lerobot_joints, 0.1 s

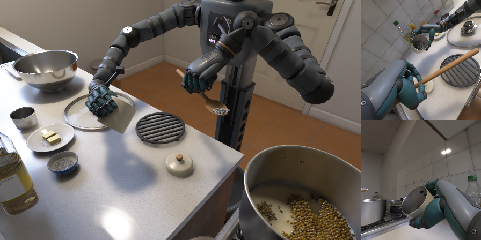R joints 73 29 -103 50 -139 -56 -99, 585 -18 1023, 8 95 -29, 60 19 77, 74, tips 16 2 124, 21 90 125, 4 92 125, -13 92 121, -27 89 109. L joints 61 49 -37 128 69 -93 37, 409 117 1057, 1 -6 -100, -89 45 -4, 0, tips 18 -35 106, 19 -55 107, 6 -45 63, -10 -43 56, -22 -42 51. Torso joints 737. Camera 914 475 1418, -62 -51 -59, -65 76 2
{"right_j1.pos": 73.2, "right_j2.pos": 28.8, "right_j3.pos": -102.6, "right_j4.pos": 50.4, "right_j5.pos": -139.2, "right_j6.pos": -55.9, "right_j7.pos": -99.0, "right_grip.pos": 77, "right_thumb_x.pos": 15.6, "right_thumb_y.pos": 2.5, "right_thumb_z.pos": 124.4, "right_index_x.pos": 20.7, "right_index_y.pos": 90.4, "right_index_z.pos": 125.4, "right_middle_x.pos": 4.0, "right_middle_y.pos": 91.5, "right_middle_z.pos": 125.4, "right_ring_x.pos": -12.7, "right_ring_y.pos": 92.1, "right_ring_z.pos": 121.3, "right_little_x.pos": -27.4, "right_little_y.pos": 88.9, "right_little_z.pos": 109.1, "left_j1.pos": 61.5, "left_j2.pos": 49.1, "left_j3.pos": -37.3, "left_j4.pos": 128.4, "left_j5.pos": 68.8, "left_j6.pos": -93.0, "left_j7.pos": 37.3, "left_grip.pos": 0, "left_thumb_x.pos": 18.5, "left_thumb_y.pos": -35.4, "left_thumb_z.pos": 105.5, "left_index_x.pos": 18.8, "left_index_y.pos": -54.7, "left_index_z.pos": 107.2, "left_middle_x.pos": 6.4, "left_middle_y.pos": -44.7, "left_middle_z.pos": 62.7, "left_ring_x.pos": -10.1, "left_ring_y.pos": -43.1, "left_ring_z.pos": 55.7, "left_little_x.pos": -21.8, "left_little_y.pos": -41.6, "left_little_z.pos": 50.7, "t1.pos": 736.6}

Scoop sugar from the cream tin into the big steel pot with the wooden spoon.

{"right_j1.pos": 72.9, "right_j2.pos": 29.5, "right_j3.pos": -101.8, "right_j4.pos": 54.2, "right_j5.pos": -137.1, "right_j6.pos": -50.6, "right_j7.pos": -99.1, "right_grip.pos": 61, "right_thumb_x.pos": 16.2, "right_thumb_y.pos": 35.5, "right_thumb_z.pos": 121.4, "right_index_x.pos": 19.9, "right_index_y.pos": 74.1, "right_index_z.pos": 124.8, "right_middle_x.pos": 3.7, "right_middle_y.pos": 83.0, "right_middle_z.pos": 125.3, "right_ring_x.pos": -12.1, "right_ring_y.pos": 87.2, "right_ring_z.pos": 121.4, "right_little_x.pos": -27.4, "right_little_y.pos": 88.9, "right_little_z.pos": 109.1, "left_j1.pos": 60.2, "left_j2.pos": 53.7, "left_j3.pos": -35.3, "left_j4.pos": 124.6, "left_j5.pos": 67.0, "left_j6.pos": -92.4, "left_j7.pos": 37.8, "left_grip.pos": 0, "left_thumb_x.pos": 21.5, "left_thumb_y.pos": -54.0, "left_thumb_z.pos": 96.1, "left_index_x.pos": 23.8, "left_index_y.pos": -35.1, "left_index_z.pos": 91.3, "left_middle_x.pos": 6.4, "left_middle_y.pos": -44.8, "left_middle_z.pos": 62.7, "left_ring_x.pos": -10.2, "left_ring_y.pos": -43.4, "left_ring_z.pos": 55.5, "left_little_x.pos": -21.4, "left_little_y.pos": -41.6, "left_little_z.pos": 50.6, "t1.pos": 736.7}
